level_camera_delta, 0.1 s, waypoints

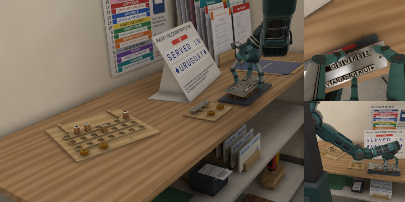R 358 466 1485, -7 98 20, 100 6 7, 99, tips 0 -37 153, 56 32 152, -63 37 151. Base. Camera 519, -3 34 94, 100 8 0

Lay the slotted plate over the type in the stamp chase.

R500503500501500499485t500513497i500500500m520490502 B500500500
